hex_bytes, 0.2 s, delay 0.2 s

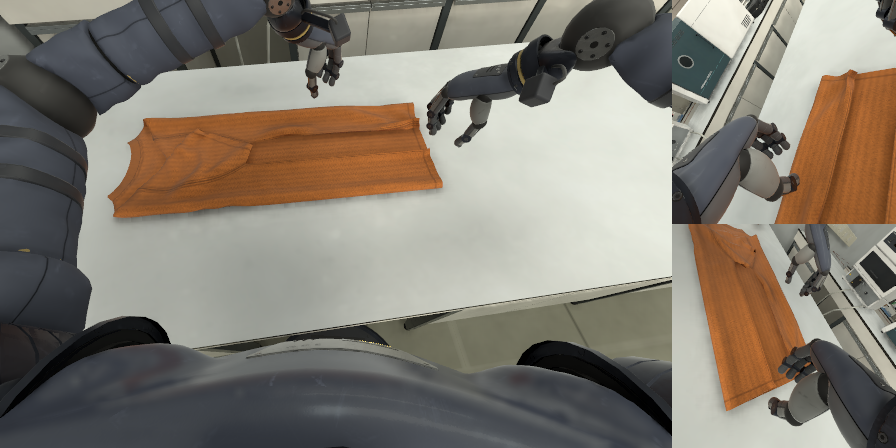R 212 348 380, 0 100 -1, -76 0 65, 36, tips 15 21 124, 21 72 125, 4 72 125, -12 72 122, -28 75 109. L -28 333 505, -9 99 6, -59 0 -81, 36, tips 15 -21 124, 21 -72 125, 4 -72 125, -13 -73 122, -28 -75 110. Base. Head 3 62. Camera 445, 0 88 47, 100 0 0

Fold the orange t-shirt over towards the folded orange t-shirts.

8088127FF8028017F6A008008008008008008008008008008008008008008008007E4816804800800800A01800800800800800800800800800800800800800800800800800800800800
